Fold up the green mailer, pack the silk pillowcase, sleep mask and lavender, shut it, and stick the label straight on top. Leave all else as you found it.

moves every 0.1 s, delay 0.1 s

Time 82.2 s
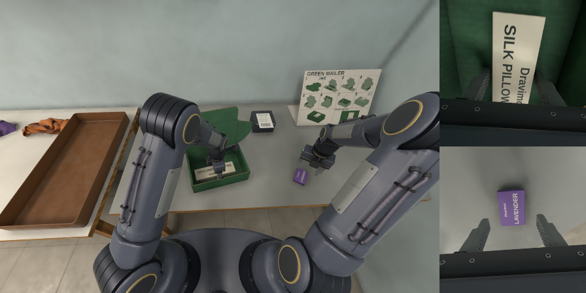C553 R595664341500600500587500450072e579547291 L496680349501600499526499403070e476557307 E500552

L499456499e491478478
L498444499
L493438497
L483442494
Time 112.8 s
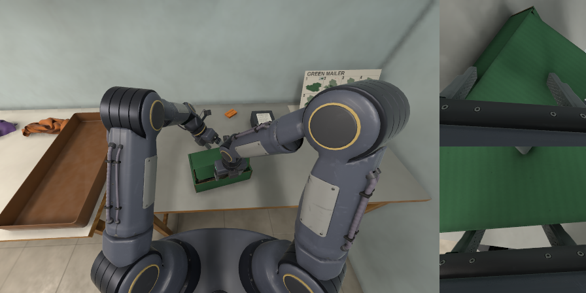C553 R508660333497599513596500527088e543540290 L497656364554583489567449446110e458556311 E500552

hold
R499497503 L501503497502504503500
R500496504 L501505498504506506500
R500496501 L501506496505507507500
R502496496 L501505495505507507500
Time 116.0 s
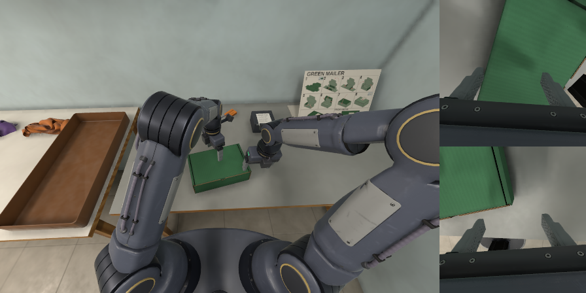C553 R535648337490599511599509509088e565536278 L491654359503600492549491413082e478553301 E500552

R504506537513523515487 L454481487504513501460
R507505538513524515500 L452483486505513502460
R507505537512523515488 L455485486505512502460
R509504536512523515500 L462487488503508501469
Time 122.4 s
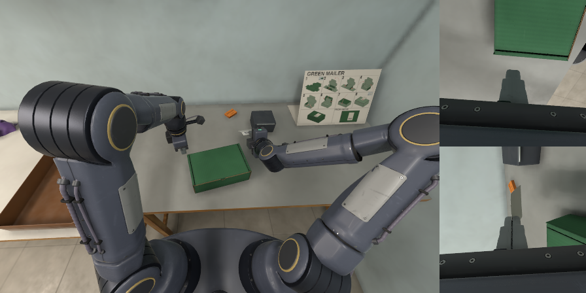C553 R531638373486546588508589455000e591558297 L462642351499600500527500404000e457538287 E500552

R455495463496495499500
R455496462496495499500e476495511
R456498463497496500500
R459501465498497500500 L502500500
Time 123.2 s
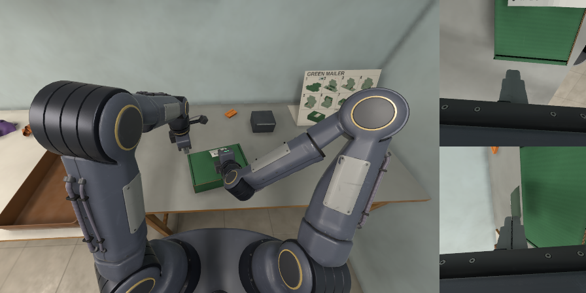C553 R500640346478553582514585449000e569557310 L466643352500600500527500404000e460539288 E500552

R502521492 L539507510
R502521491 L539508510e525512511
R502522491 L537513508e526514511
R502521492 L535518505501501499500e524515511
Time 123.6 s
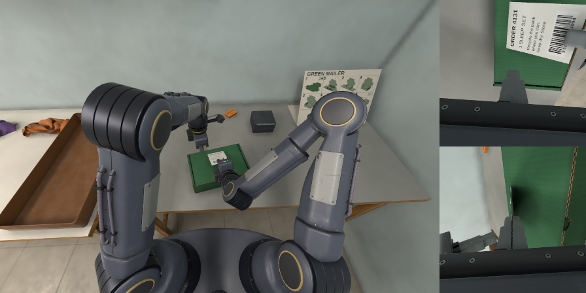C553 R499650343478552582513585449000e563565318 L481646356499600500527500404000e469544292 E500552

R502517493 L526520501
R501512494 L518518499
R500506496 L509511498
hold
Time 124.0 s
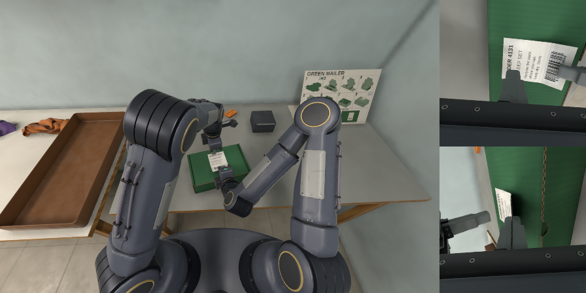C553 R500657340478552582513585449000e559573324 L493654358500600500526500403000e477549296 E500552

hold
hold
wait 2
L504507497500499500500
L507514496
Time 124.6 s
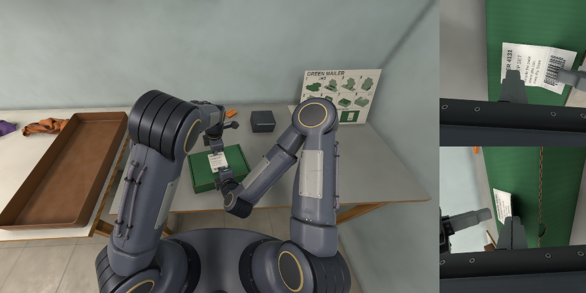C553 R500658340478552582513585449000e559573324 L494655358500600500526500403000e478549296 E500552

L506516496
R500499499500500500513 L502513498
L500508499
hold
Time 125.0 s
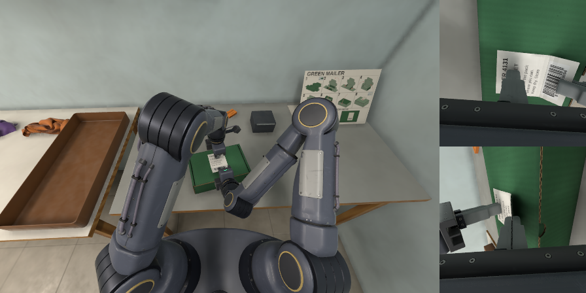C553 R500658340478552582513585449000e559573324 L496661357500600500527500404000e480552298 E500552

hold
R500499497500500500503
R502495490
R505490482
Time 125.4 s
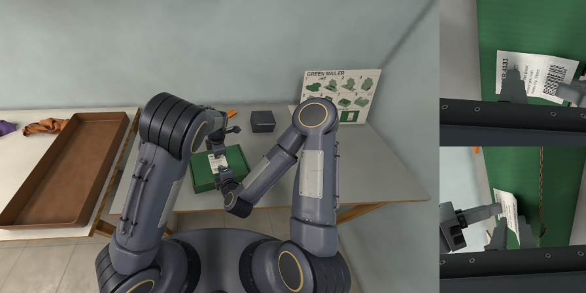C553 R500658340478552582513585449016e559573325 L496661357500600500527500404000e480552299 E500552

R506486480
R506482484499500499507e508484488 L499503499
R514477496495500498500e535467469 L500499499
R525474508491500497507e558452444 L501495495
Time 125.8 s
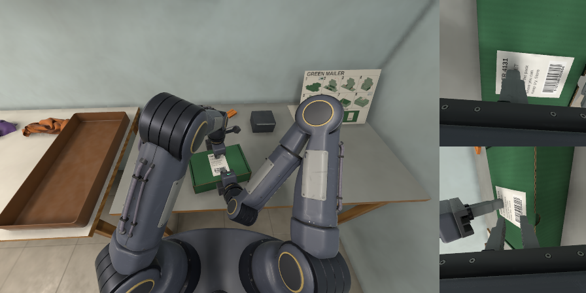C553 R502652333478553582514585449023e559569322 L496661357500600500527500404000e480552299 E500552

R536477514488500497500e565450426 L504494483
R542484515487500497508 L507496472500500500500
R546491514486500496500 L505502478
R546496514487499496507 L501508491
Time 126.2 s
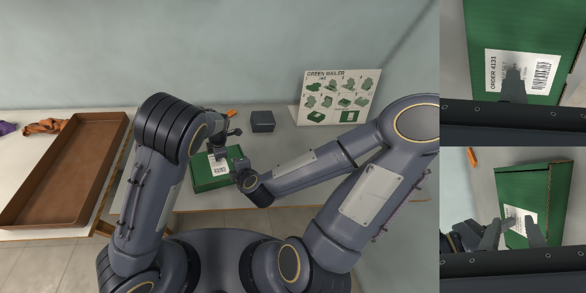C553 R516644338481566573517575436038e582550294 L497660351500600500527500404000e480549294 E500552

R546497516491499498500 L499507499
R546498516495500499505
R538498512 L500498499
R529498509 L501494495
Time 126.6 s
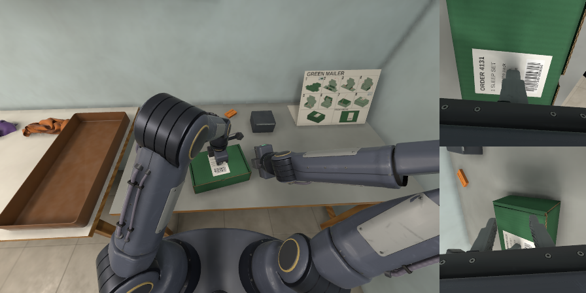C553 R536643345484576563520565426050e586541271 L498662349500600500527500404000e481549294 E500552

R517499505 L504493481
L507496469
R499499499 L506502475e506495486
L502507489
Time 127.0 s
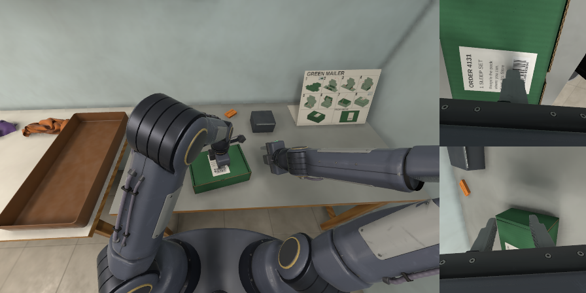C553 R545642347484576562520564426050e585540267 L500660342500600500527500404000e480546289 E500552

L499507498
hold
L499493500
L498481500500500500517
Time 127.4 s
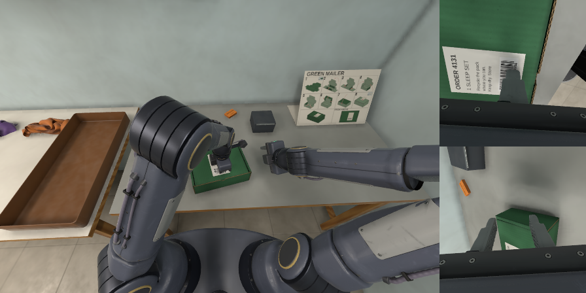C553 R545642347484576562520564426050e585540267 L501662339500600500527500404000e482547288 E500552

L495463500
L489453499500500500533
L472457501
L455470502500500500540e469486487
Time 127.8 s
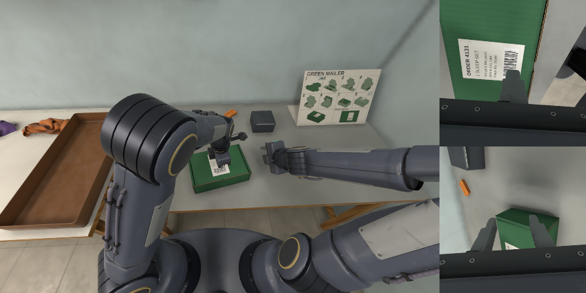C553 R545642347484576562520564426050e585540267 L499649339500600500527500404000e476541282 E500552

L445481503500500500540
L446487502500500500535
L452490501
L461493501
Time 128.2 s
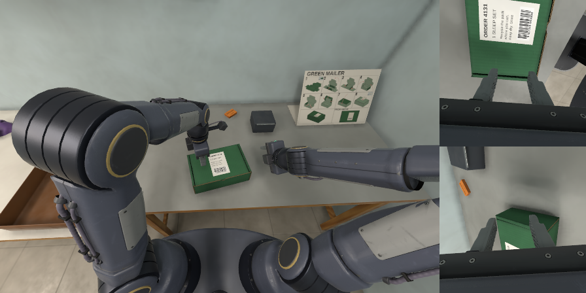C553 R545642347484576562520564426050e585540267 L479639341500600500527500404053e462536278 E500552

L479496500
hold
hold
hold
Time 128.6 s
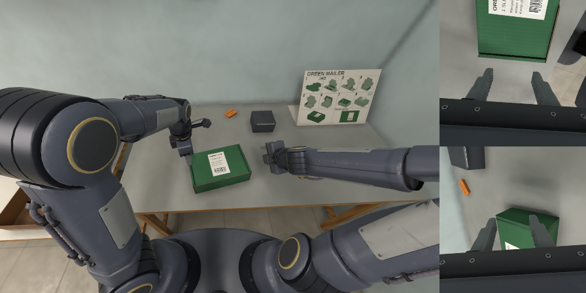C553 R545642347484576562520564426050e586540267 L468637341500600500527500404060e456535277 E500552

hold
hold
hold
hold
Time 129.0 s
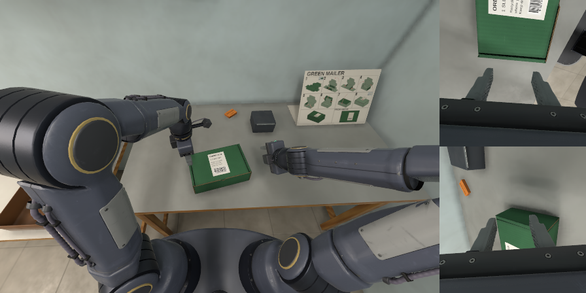C553 R545642347484576562520564426050e586540267 L468637341500600500527500404060e456535277 E500552

hold
hold
hold
hold
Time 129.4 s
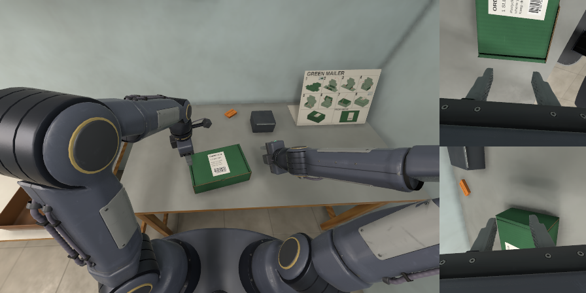C553 R545642347484576562520564426050e585540267 L468637341500600500527500404060e456535277 E500552

done
